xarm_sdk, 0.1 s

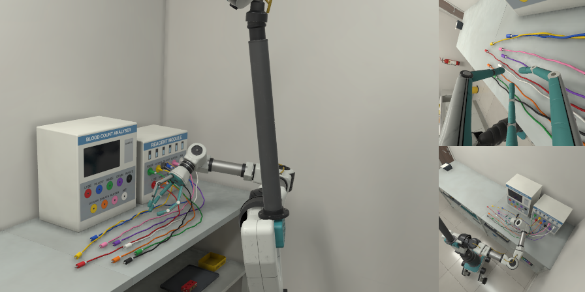R 496 -365 993, 42 67 -62, -32 -53 -78, 38, tips 0 -26 199, 22 12 200, -22 13 199. Base. Camera -2 1280 1660, 15 -96 -23, -98 -17 6
arm.set_servo_cartesian([496.0, -364.7, 992.9, -128.3, -0.2, -31.8])
arm.set_gripper_position(187)
arm.move_thumb(0.0, -25.7, 199.5)
arm.move_index(22.0, 12.5, 199.7)
arm.move_middle(-22.4, 12.9, 199.4)
base.move(0.0, 0.0, 0.0)

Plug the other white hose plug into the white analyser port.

arm.set_servo_cartesian([502.2, -296.7, 962.5, -128.3, -0.1, -22.3])
arm.set_gripper_position(188)
arm.move_thumb(0.0, -25.6, 199.5)
arm.move_index(22.1, 12.5, 199.6)
arm.move_middle(-22.6, 13.2, 199.7)
base.move(0.2, 0.0, 0.0)
